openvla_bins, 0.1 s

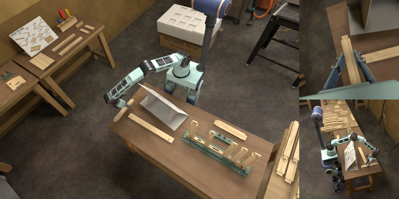R -194 48 1486, 34 20 92, 81 45 -39, 33. Base. Camera 1353, -11 -55 -83

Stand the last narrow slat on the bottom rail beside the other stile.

131 128 119 128 128 128 0 128 128 128
